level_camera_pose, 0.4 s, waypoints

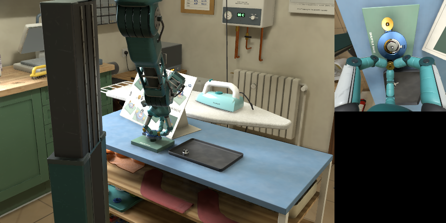R -30 632 1534, 0 100 0, 95 0 33, 17, tips 0 -16 136, 15 9 135, -15 8 136. Base. Camera 691, 0 32 95, 100 -1 0
R492658634500600500595500533017t500500500i500500500m500500500 B500500500

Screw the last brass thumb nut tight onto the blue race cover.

R492658634500600500593500464000t500508495i488493492m513492491
